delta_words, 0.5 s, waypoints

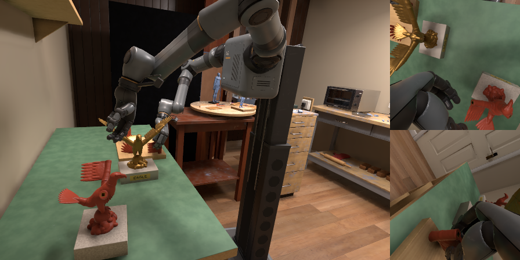R -168 409 1042, -42 89 -18, 39 0 -92, 7, tips 17 33 123, 24 57 125, 6 55 125, -13 40 67. L -223 207 606, -32 59 -74, 9 -76 -65, 35, tips 17 -21 123, 26 -73 124, 6 -72 124, -13 -40 67. Base. Camera 476, 2 29 96, 100 -7 0

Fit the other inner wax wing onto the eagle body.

R away 1 close 7t501514496i500494497m500491496r500500497 L right 0t500500500i500500500m500500500r500500500 B500500500
